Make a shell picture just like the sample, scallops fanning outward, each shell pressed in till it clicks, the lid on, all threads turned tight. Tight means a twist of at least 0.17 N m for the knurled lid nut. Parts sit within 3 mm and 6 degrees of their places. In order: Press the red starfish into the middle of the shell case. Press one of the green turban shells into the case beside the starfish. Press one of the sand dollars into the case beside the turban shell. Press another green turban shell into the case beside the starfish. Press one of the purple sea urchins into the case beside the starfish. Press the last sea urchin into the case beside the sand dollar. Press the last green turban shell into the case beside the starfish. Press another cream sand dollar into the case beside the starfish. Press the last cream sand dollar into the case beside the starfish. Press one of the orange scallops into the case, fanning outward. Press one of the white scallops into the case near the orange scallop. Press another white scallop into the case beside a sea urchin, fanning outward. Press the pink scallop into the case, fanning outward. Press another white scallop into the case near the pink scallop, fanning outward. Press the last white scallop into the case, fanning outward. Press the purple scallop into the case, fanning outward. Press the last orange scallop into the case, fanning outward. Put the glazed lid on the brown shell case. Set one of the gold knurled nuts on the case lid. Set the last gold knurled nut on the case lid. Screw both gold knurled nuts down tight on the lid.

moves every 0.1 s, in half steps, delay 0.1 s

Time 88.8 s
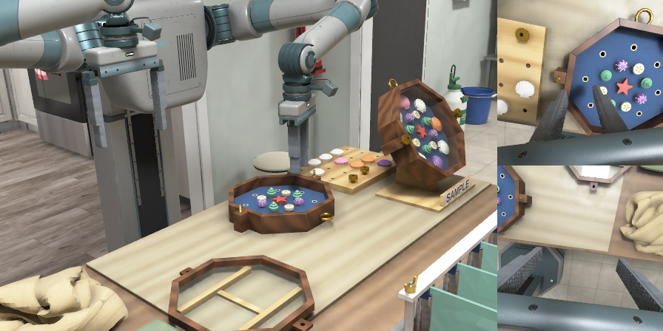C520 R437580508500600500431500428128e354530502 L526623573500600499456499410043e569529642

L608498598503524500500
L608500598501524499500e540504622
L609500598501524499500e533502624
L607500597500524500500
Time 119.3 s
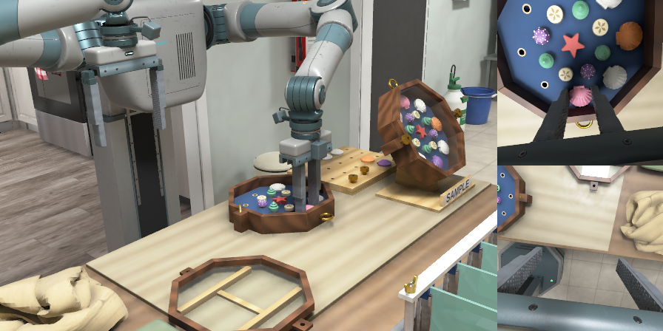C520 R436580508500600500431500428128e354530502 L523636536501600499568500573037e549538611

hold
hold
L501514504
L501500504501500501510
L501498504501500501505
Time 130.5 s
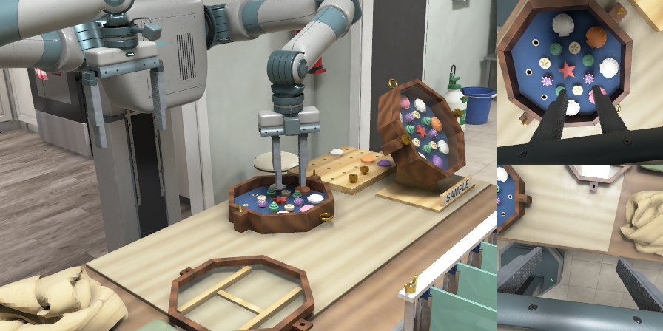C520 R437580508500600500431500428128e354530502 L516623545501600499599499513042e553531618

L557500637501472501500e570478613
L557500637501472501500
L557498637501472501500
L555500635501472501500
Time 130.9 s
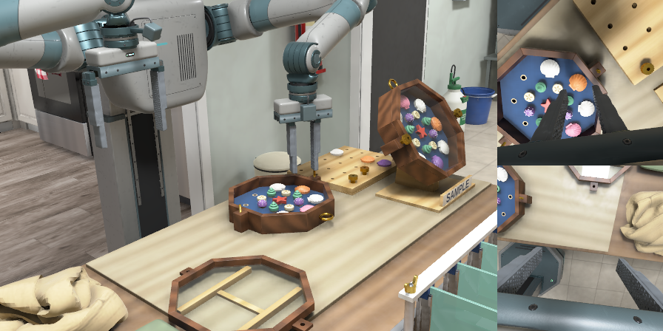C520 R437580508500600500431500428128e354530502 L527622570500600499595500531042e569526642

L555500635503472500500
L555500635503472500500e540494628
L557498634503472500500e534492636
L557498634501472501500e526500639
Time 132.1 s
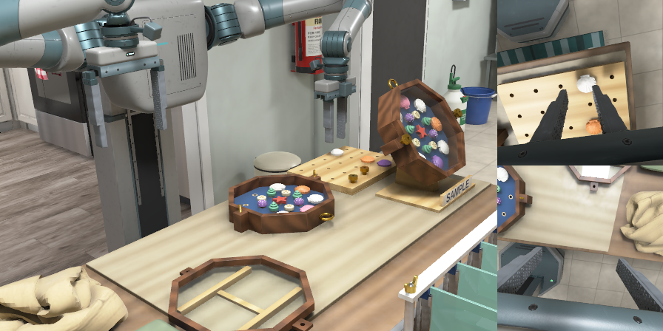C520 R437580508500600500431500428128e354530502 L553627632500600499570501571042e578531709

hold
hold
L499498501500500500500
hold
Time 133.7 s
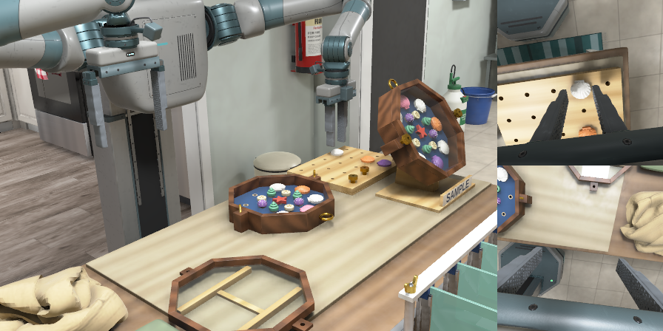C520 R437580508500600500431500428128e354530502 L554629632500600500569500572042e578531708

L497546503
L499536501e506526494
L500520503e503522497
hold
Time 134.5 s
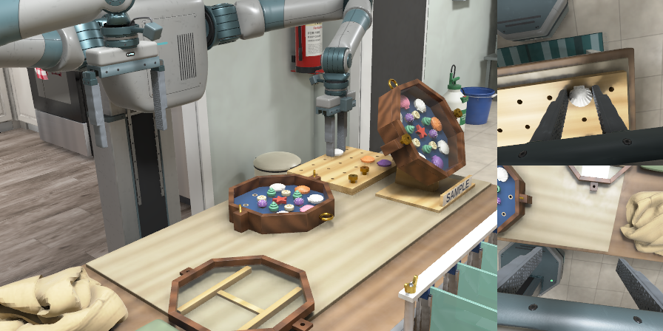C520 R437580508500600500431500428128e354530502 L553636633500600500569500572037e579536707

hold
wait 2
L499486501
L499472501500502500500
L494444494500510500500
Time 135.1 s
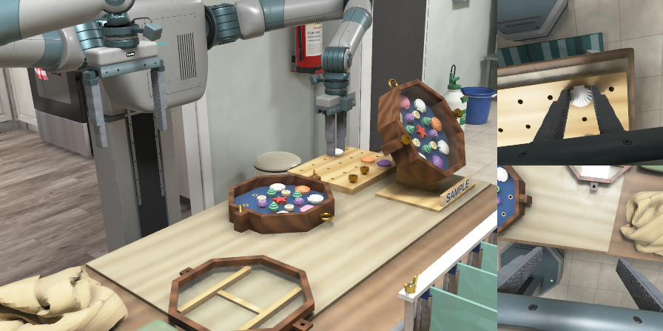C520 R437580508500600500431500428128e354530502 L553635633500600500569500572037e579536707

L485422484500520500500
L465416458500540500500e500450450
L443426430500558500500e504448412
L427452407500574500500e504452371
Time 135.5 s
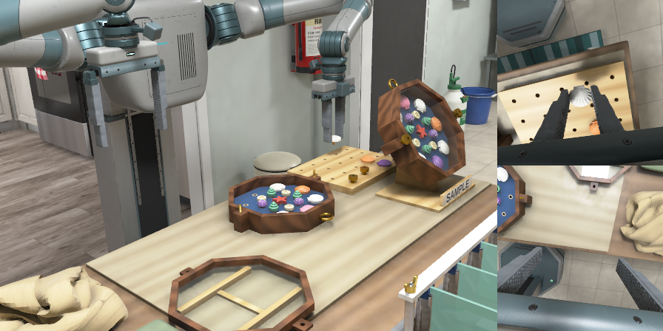C520 R437580508500600500431500428128e354530502 L549622627501600500582500557037e578528701

L416474395500580500500
L410490389500582500500
L410496389499582501500
L410498389499584501500e476494345
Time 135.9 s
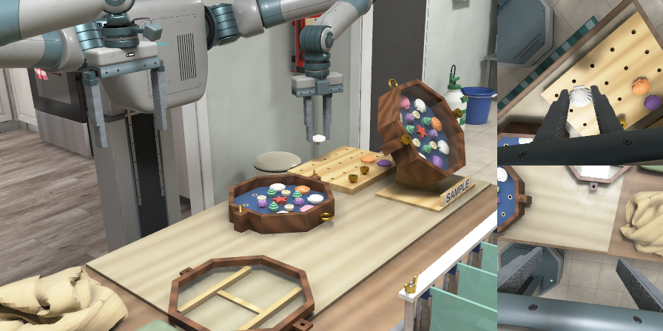C520 R437580508500600500431500428128e354530502 L534619608501600501599499513037e578524675

L410500389499584501500e467494351
L409498388499584501500
L410500389499582501500
L410498389499582501500
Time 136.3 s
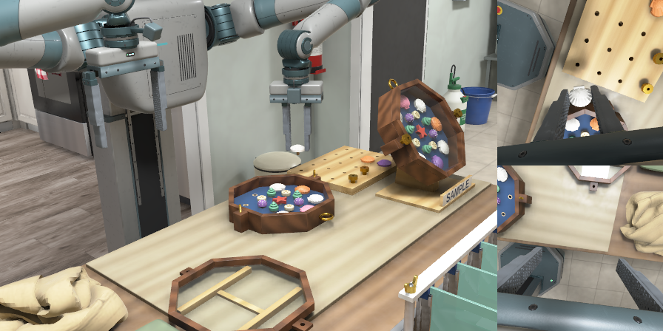C520 R437580508500600500431500428128e354530502 L519619589501600501593500464037e571523649

L412498391499582501500e440514372
L410498389499584501500e433514376
L411500391499584501500e427516381
L411504391499584501500
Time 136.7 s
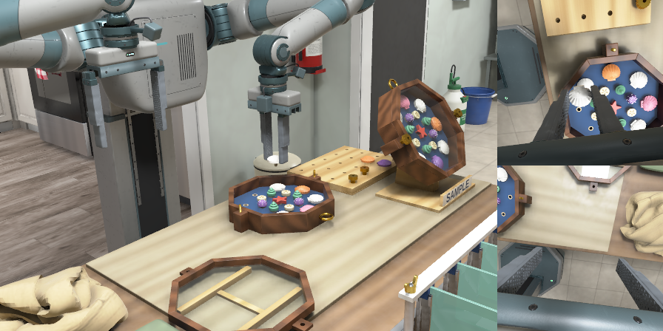C520 R437580508500600500431500428128e354530502 L506619572500600501570501428037e563524632

L414512394497582500500
L425530408497580500500
L441546427497576500500
L465550456499562501500
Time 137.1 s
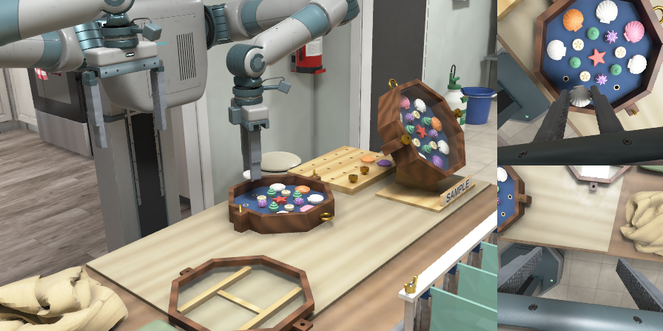C520 R437580508500600500431500428128e354530502 L491623552500600501523501403037e547532611

L483542480499544501500
L496524496497524500500
L499510501
hold
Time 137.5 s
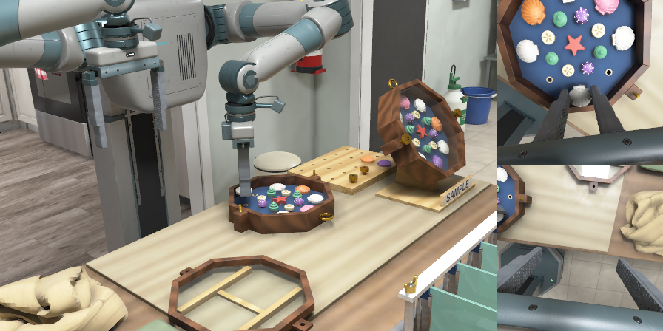C520 R437580508500600500431500428128e354530502 L489629550500600500503500400037e545536608

hold
hold
hold
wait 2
L501498504
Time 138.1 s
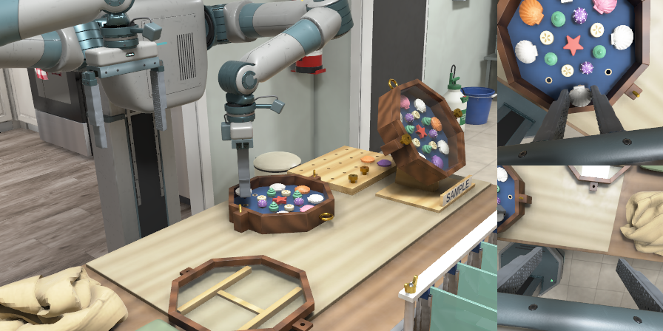C520 R437580508500600500431500428128e354530502 L489629549500600500503500400037e545536608

hold
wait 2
L500510503
L500524503
L500534503
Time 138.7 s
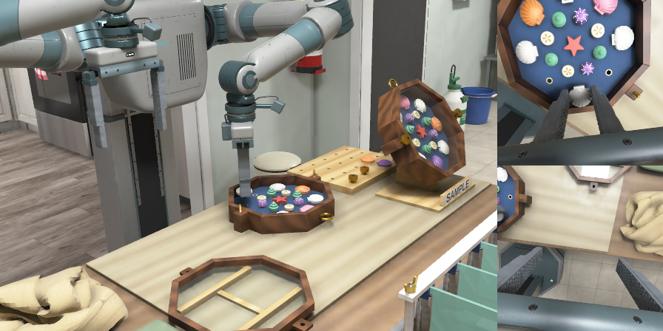C520 R437580508500600500431500428128e354530502 L489630550500600500503500400037e545538608

L499538501
L499542501
L500546503
L500534503
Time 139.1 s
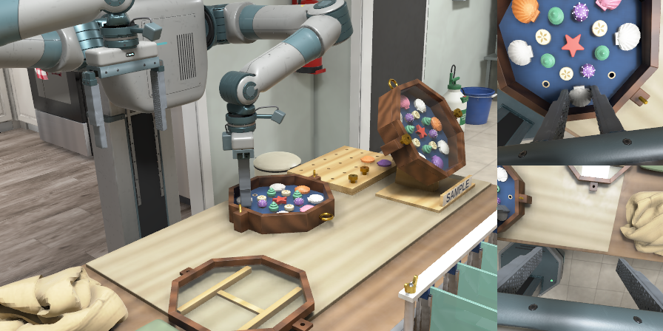C520 R437580508500600500431500428128e354530502 L489636549500600500503500400037e545541607

hold
hold
hold
hold
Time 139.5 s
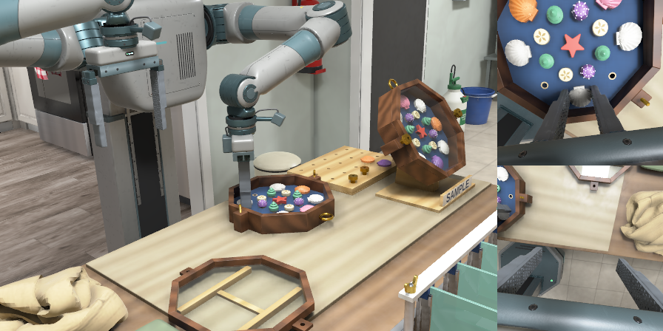C520 R437580508500600500431500428128e354530502 L489636549500600499503499400037e545542607

hold
L501514504
L500500503501500501510
L500496503501500501505
L500494503500500500500
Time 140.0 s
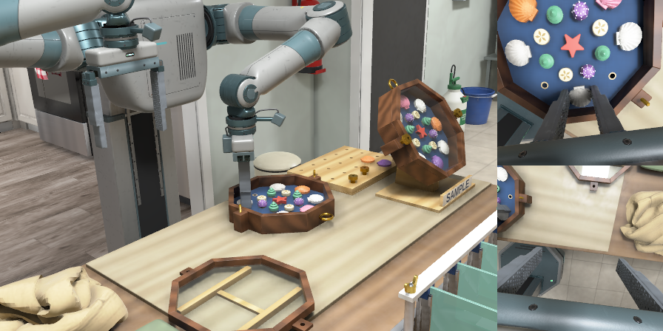C520 R437581508500600500431500428128e354530502 L489637549500600500503500400046e545542607

hold
hold
L499486504e496486499
Re501504499 L501474504500502500500
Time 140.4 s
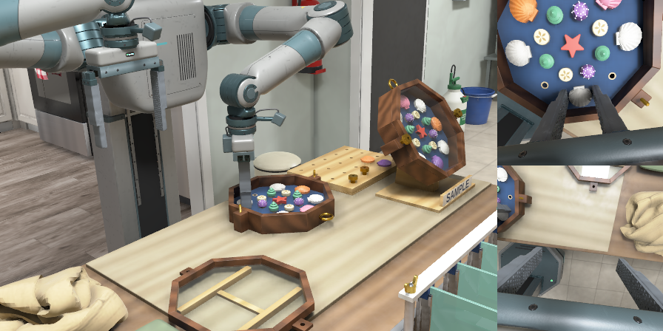C520 R437580508500600500431500428128e354530502 L489636550500600500503500400042e545541608

L508452509500504500500
L521432516499508499500
L549434539499514499500
L578444561497520497500
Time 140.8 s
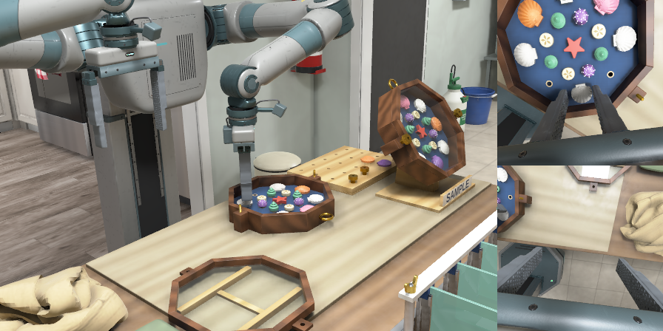C520 R437580508500600500431500428128e354530502 L491628551501600499500499400042e548533611

L602466577497524497500
L612482584497526494500
L616494588497528494500
L616496586496528493500
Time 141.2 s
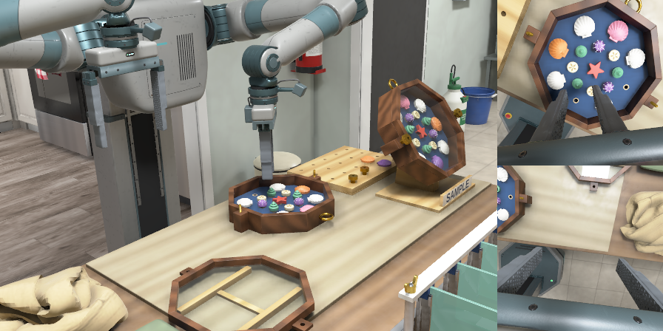C520 R437580508500600500431500428128e354530502 L508623563503600497486498401042e562530628

L617498587496528493500e566490620
L617498587497526491500
L616498588497526491500
L614498587497528491500
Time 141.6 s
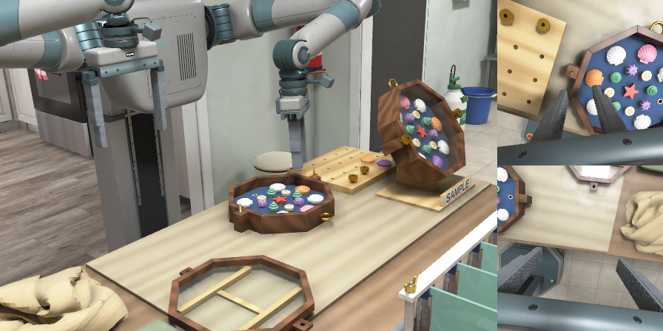C520 R437580508500600500431500428128e354530502 L528622578506600494470496405042e572528650

L616498586497528491500
L617500584497528491500e531502634
L619504583499526490500e523504628
L620506579499526490500e516508623
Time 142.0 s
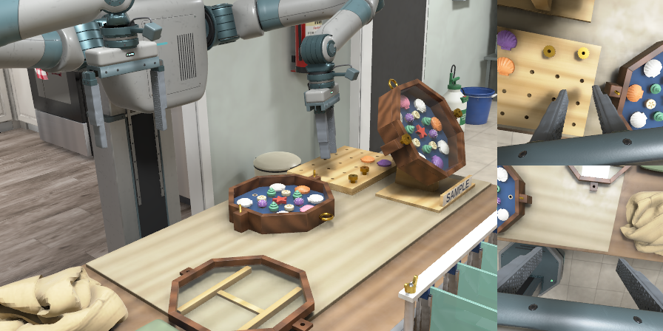C520 R437580508500600500431500428128e354530502 L547622592509599490454496411042e579529673

L623510573500526492500e511512615
L625514563502528493500
L615522547502528493500
L600524532503526494500
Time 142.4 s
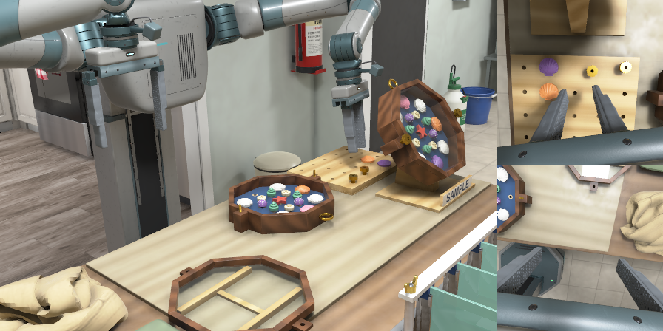C520 R437580508500600500431500428128e354530502 L569624603512599488440498420042e580532691

L572522517501520496500
L548516507501514496500
L524508505
L510504502
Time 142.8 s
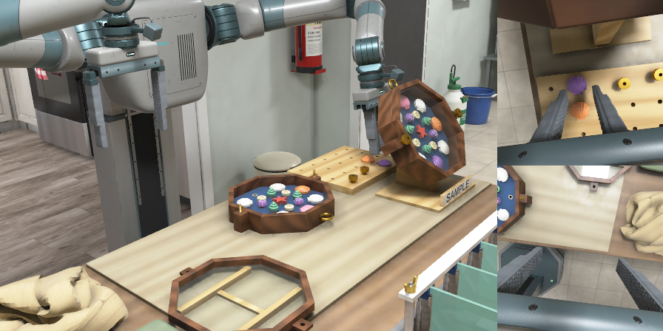C520 R437580508500600500431500428128e354530502 L581628606512599488431500427042e580534695

hold
hold
L499498501
hold
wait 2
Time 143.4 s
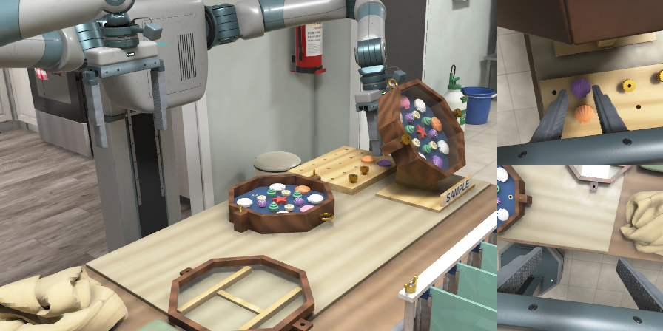C520 R437580508500600500431500428128e354530502 L582628606513598488431500428042e580534695

L497498500
hold
hold
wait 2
L501520499
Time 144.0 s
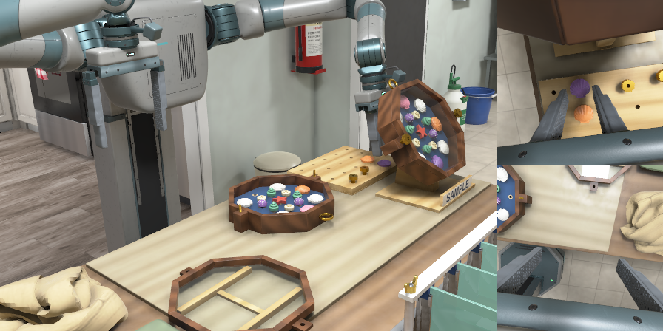C520 R437580508500600500431500428128e354530502 L581628606513598488431500428042e580534694

L504538496
L504546496
L504536496
hold
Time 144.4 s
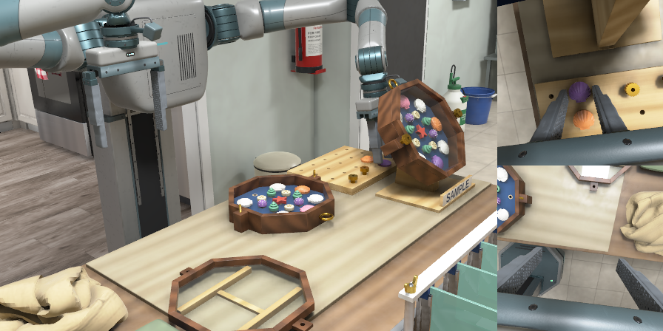C520 R437580508500600500431500428128e354530502 L582635605513598488431501428042e581538692

L500506500
hold
L499500501500500500485
hold
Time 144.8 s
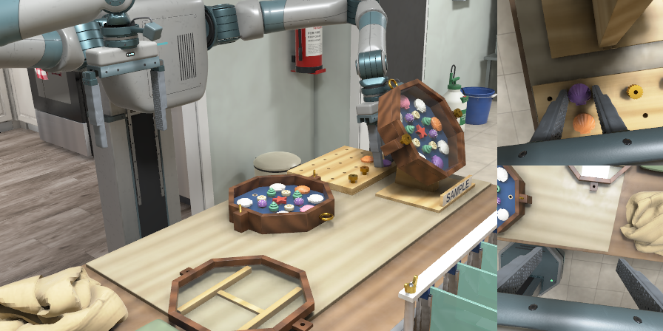C520 R437580508500600500431500428128e354530502 L582636605513598488431501428038e581538692

hold
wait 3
L500482503e499486499
L497464503499498501500
L483438503500486500500
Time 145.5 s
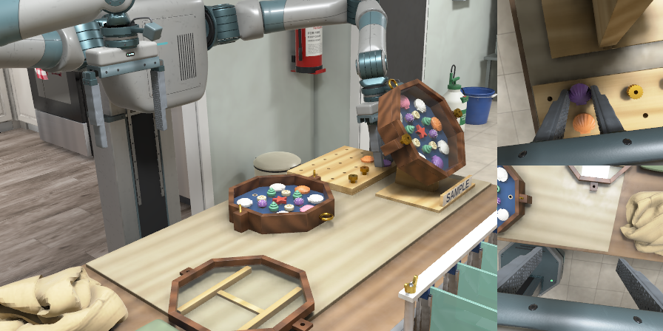C520 R437580508500600500431500428128e354530502 L582635605513598488431500428037e580537692

L465426501500470500500
L434430495500444500500e499482473
L410444487500422500500e500490445
L396464478500406500500e499496415
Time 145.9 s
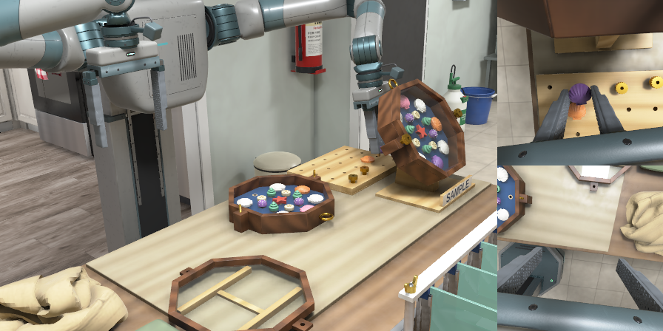C520 R437580508500600500431500428128e354530502 L575624605515598491448500415037e580532690

L390478467500400500500e494488390
L390488458500396500500e488490375
L389492451500392500500e478488362
L385494447499388501500
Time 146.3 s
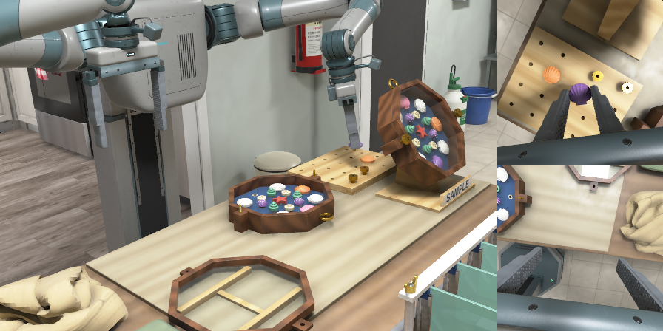C520 R437580508500600500431500428128e354530502 L557620599518598501504500400037e578530670

L379494441499382501500
L374496438499378501500
L373496434500376500500e450504368
L370498434500374500500e446504377
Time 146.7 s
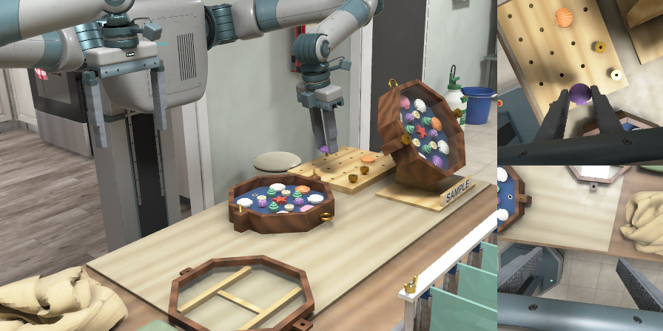C520 R437580508500600500431500428128e354530502 L537619588513598512567500426037e571530646

L371496433499374499500e444502390
L370496434497374500500e444506401
L371500433497374500500e444508410
L374508433499376501500e446510421
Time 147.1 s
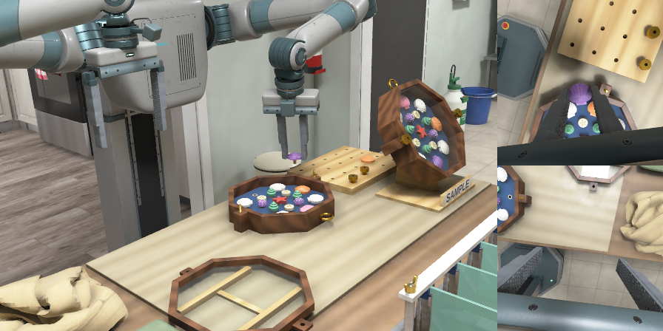C520 R437580508500600500431500428128e354530502 L515619576502598518600499490037e561531628

L388528439499378501500
L408544447499386501500
L441550468499410499500
L469542485499436499500
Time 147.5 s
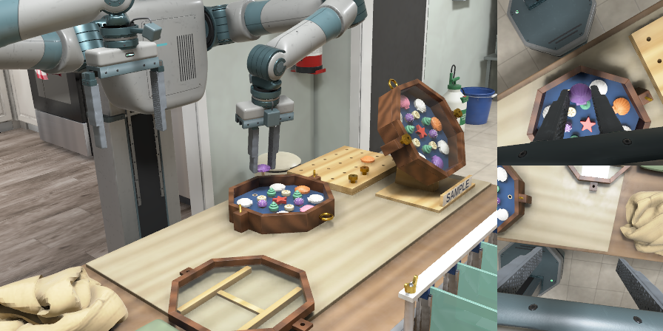C520 R437580508500600500431500428128e354530502 L496624566490598515583500557037e554534618

L489524497497466500500
L496510501
hold
hold
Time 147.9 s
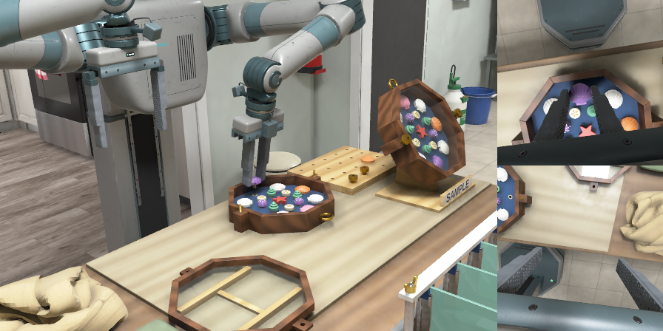C520 R437580508500600500431500428128e354530502 L494629564488599512569500573037e555536618

L501498501500500500500
hold
L500508503500498500500
L500522503
L500532503500496500500
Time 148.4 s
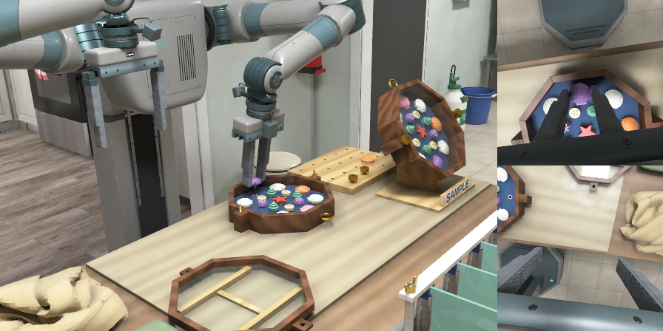C520 R437580508500600500431500428128e354530502 L494629564487599512568500573037e555537618

L501534501500498500500
L499538501
L500546503
L500542503
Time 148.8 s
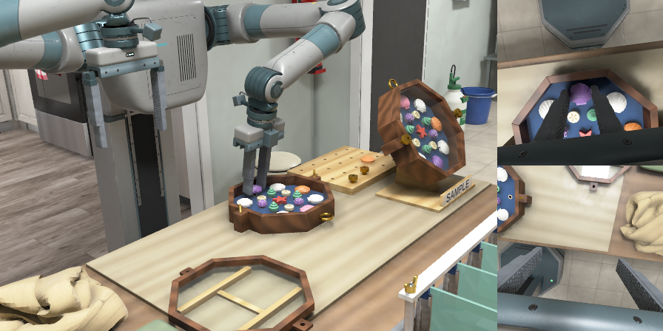C520 R437580508500600500431500428128e354530502 L494636564487598512568500574037e554541617

hold
hold
hold
hold
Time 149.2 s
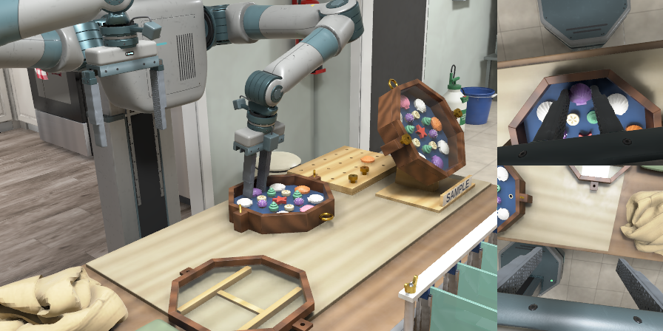C520 R437580509500600500431500428128e354530502 L494636564487598512568500574037e554541617

L500530503
L500526503
L500512503
L499500501499500499510
L499496501499500499505
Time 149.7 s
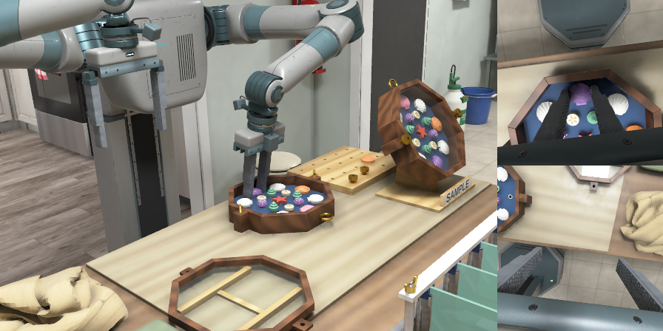C520 R437580508500600500431500428128e354530502 L494636564487598512568499574037e554542617

hold
hold
L500494506
L501486504
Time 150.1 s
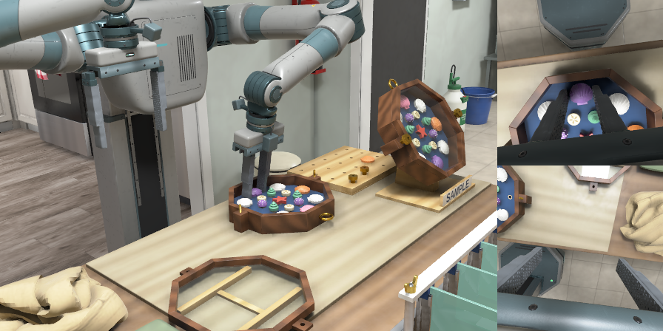C520 R437580508500600500431500428128e354530502 L493636564488599512568499574042e554541617

L501474504
L507454507
L518438516499500499500
L545434538494500497500
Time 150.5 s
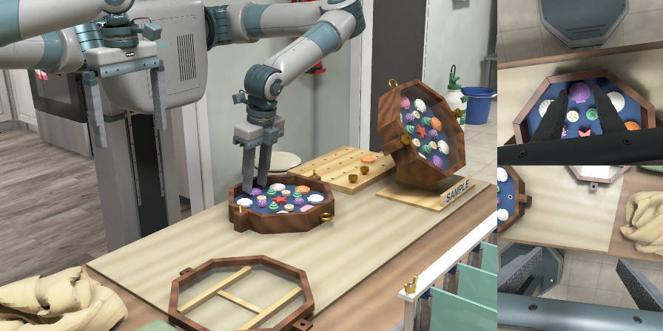C520 R437580508500600500431500428128e354530502 L495630565488599512568499574042e555537619

L572444561493500493500
L596466580492500491500e563458600
L607482588490502490500
L611494593488502487500
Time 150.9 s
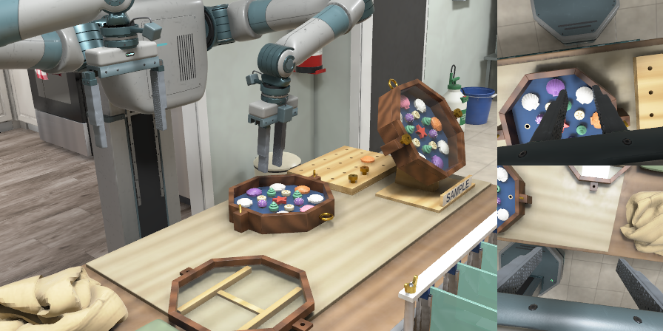C520 R437580508500600500431500428128e354530502 L509623576493600507568500574042e565529634

L611498593488502487500
L611498593488500484500
L613498591488500484500e543490634
L613500591488500484500e536494638
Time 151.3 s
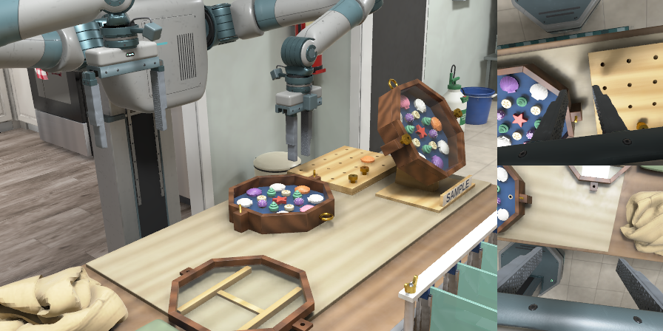C520 R437580508500600500431500428128e354530502 L528623592501600499568501573042e575527658

L614500590489500486500e528498642
L614502587489500486500e521508643
L617506581489500486500e516516646
L620512573489502488500e506524633
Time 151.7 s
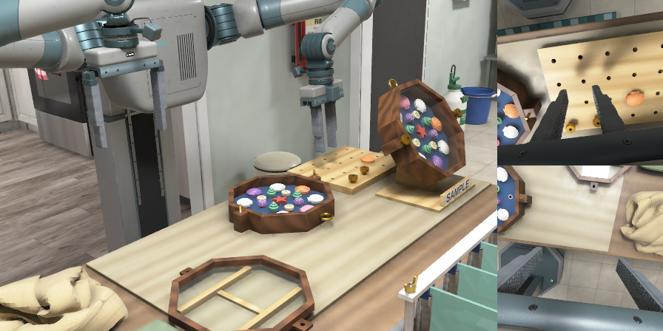C520 R437580508500600500431500428128e354530502 L545623604508599492568500573042e579527677

L619518563493500490500e502526617
L608522546495500491500e498524588
L590524530497500494500e498520555
L563520514
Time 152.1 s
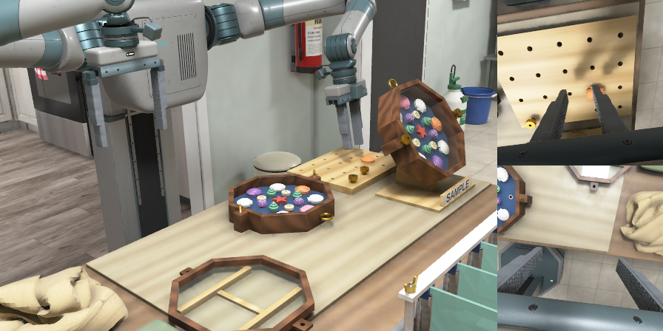C520 R437580508500600500431500428128e354530502 L567627615513598487569500573042e579531700

L539514506
L518506502
hold
hold
